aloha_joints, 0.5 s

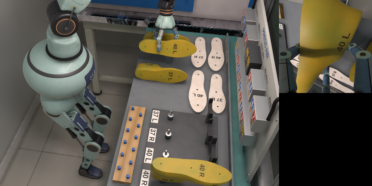R joints -31 30 109 -28 48 -23, 398 168 137, 2 -32 -95, 26 92 -30, 94, tips 0 -64 146, 50 32 148, -34 23 146. Torso joints 287. Base. Camera 484 -1076 1137, -11 67 -74, 99 17 0
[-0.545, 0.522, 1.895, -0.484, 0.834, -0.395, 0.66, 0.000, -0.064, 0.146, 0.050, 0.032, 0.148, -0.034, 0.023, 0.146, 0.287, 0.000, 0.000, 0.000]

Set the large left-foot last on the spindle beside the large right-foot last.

[-0.416, 0.544, 1.876, -0.729, 1.012, -0.363, 0.55, 0.000, -0.032, 0.144, 0.033, 0.001, 0.144, -0.028, 0.001, 0.141, 0.288, 0.000, 0.000, 0.000]
